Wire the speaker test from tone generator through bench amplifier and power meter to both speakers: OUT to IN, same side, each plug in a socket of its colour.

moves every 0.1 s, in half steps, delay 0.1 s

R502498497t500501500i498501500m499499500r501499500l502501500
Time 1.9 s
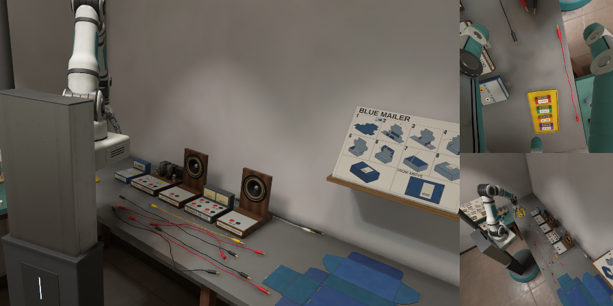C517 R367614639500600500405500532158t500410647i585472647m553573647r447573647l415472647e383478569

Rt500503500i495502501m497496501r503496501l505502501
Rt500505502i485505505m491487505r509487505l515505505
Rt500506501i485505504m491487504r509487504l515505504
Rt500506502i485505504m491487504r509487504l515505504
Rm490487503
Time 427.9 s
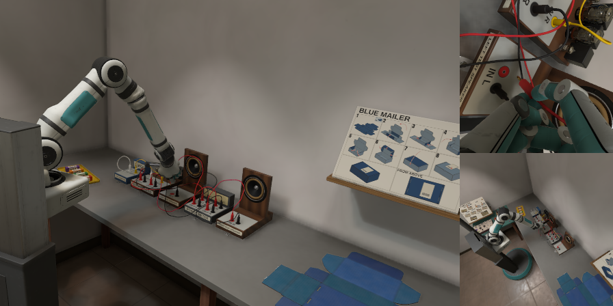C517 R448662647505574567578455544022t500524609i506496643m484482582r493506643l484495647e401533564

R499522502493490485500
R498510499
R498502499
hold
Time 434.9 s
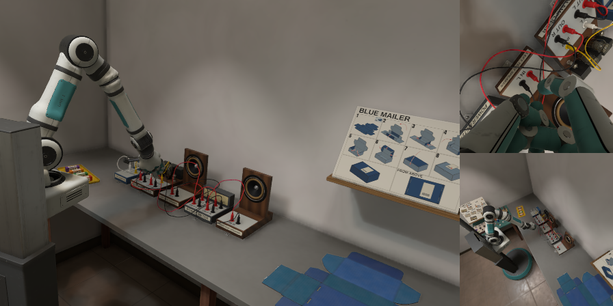C517 R429647622509579560568451554027t500524610i516495647m484481581r490513647l484495646e380515545

R471488462
R487494481
hold
hold
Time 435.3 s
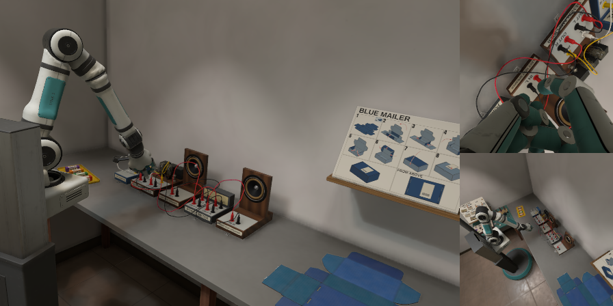C517 R422644614509579560568451554027t500524609i516495647m484482582r490513647l484495646e373511537

R500500500
hold
hold
R501500498
hold
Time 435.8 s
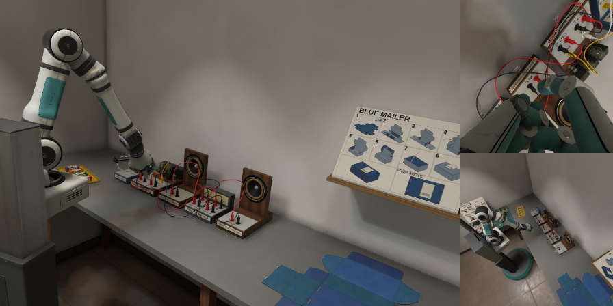C517 R422644614509579560568451554027t500524610i516495647m484481581r490513647l484495646e373511538

hold
R501498498
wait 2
Rt500474530m518525559
Rt500456537i503499500m523533563r498503500l497499500
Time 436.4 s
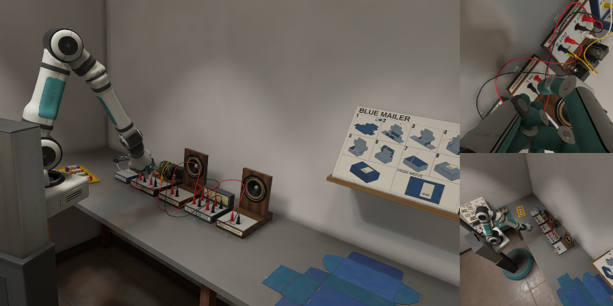C517 R423644614509579560568451554026t500521615i516495647m483480587r490513647l484495646e373511538

Rt500461530i507498500m527538558r496506500l494498500
Rt500472512i510497500m521527524r494508500l490497501
Rt500484503i511496500m518518510r493509500l489496501
Rt500486501i512496500m514515504r493510500l488496500
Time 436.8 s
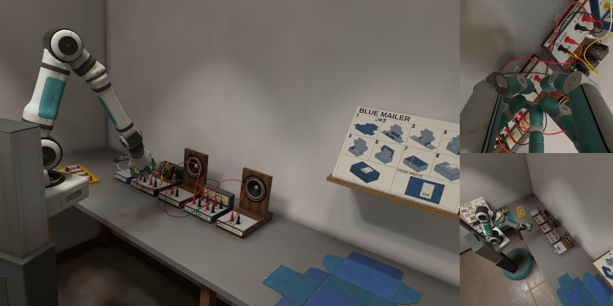C517 R423644614509579560568451554024t500479646i522493646m507514643r486519646l478493647e373511538

Rt500488500i512496500m513515503r493510500l488496500
Rt500488499i512496500m511513502r493510500l488496500
Rt500487500i512496500m509511501r493510500l488496500
Rt500487500i512496500m508510500r493510500l489496500
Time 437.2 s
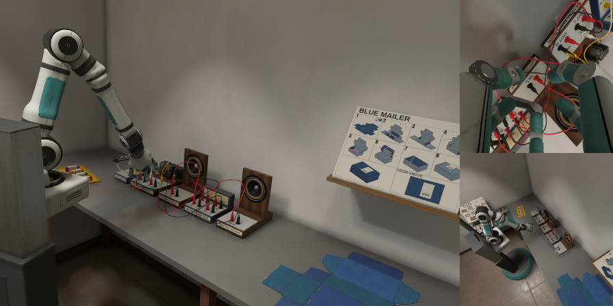C517 R423644614509579560568451554057t500464646i536488646m522530646r478530646l464488647e373511538

Rt500487501i511496500m507510500r493510500l489496500
Rt500488500i511497500m507510500r492510500l488496500
Rt500488500i511497500m507510500r492510500l488496500
Rt500489500i512496500m507510500r492510500l488496500
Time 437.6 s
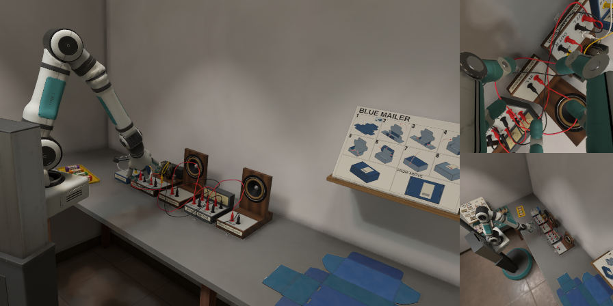C517 R423644614509579560568451554087t500448647i549484647m530541647r470541647l451484647e373511538

Rt500489500i512496500m507510500r493510500l488497500
Rt500489500i512496500m507510500r493510500l489497500
Rt500488500i512496500m507510500r493510500l489497500
Rt500487500i511496500m507510500r493510500l489496500
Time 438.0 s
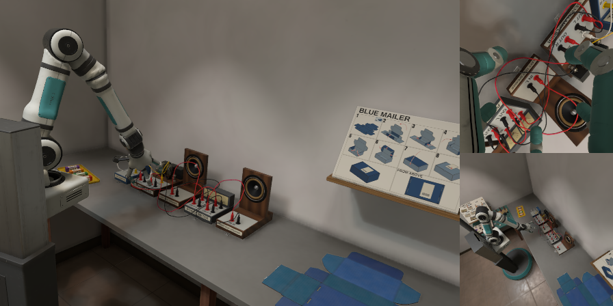C517 R423644614509579560568451554115t500434647i562480647m538553647r461553647l438480647e373511538

Rt500490500i511496500m507510500r493510500l488496500
Rt500491500i511497500m507510500r493510500l488496500
Rt500489500i511497500m507510500r493509500l489496500
Rt500489500i511497499m507509499r495507500l489496499
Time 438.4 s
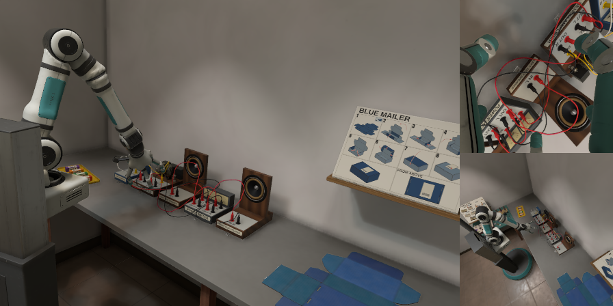C517 R423644614509579560568451554144t500421647i576475647m547565647r453565647l423475647e373511538

Rm505506500r496506500
hold
Rt500498500i502499500l499500500
hold
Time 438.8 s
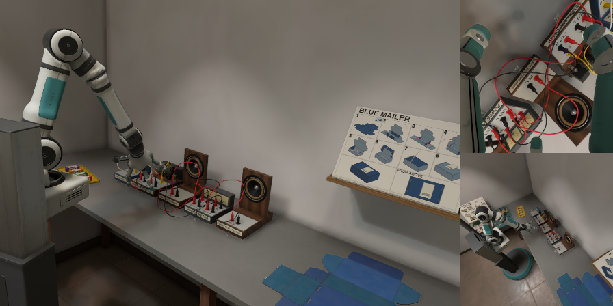C517 R423644614509579560568451554158t500411647i585472646m553573647r447573647l414472646e373511538

hold
hold
hold
hold
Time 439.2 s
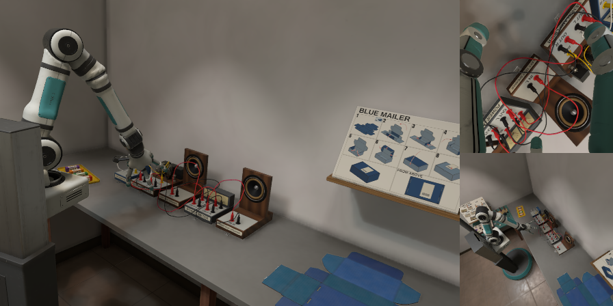C517 R423644614509579560568451554158t500410647i586472646m553573647r447573647l414472646e373511538

hold
hold
hold
hold
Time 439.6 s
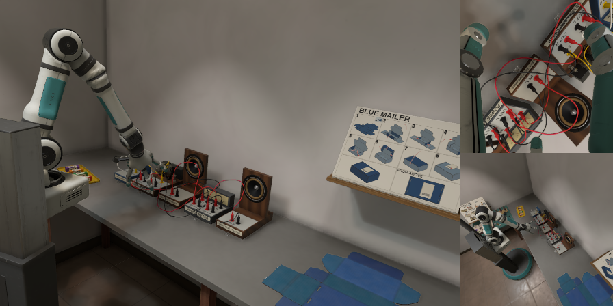C517 R423644614509579560568451554158t500410647i586472646m553573647r447573647l414472646e373511538

done
